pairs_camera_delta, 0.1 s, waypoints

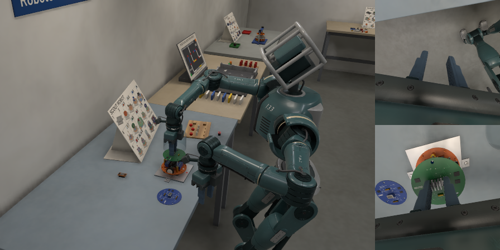R -66 122 1578, -4 87 49, 33 -45 83, 23. L 64 254 1210, -3 88 48, 66 -34 67, 37. Base. Camera 1819, 4 -88 -48

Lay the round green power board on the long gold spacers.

R: position x=+0 y=+3 z=+1 rotation rx=+0.0 ry=+0.4 rz=+0.2 grip=-23 | L: position x=+0 y=+0 z=+0 | base forward=+0 left=+1 turn_left=+0.0
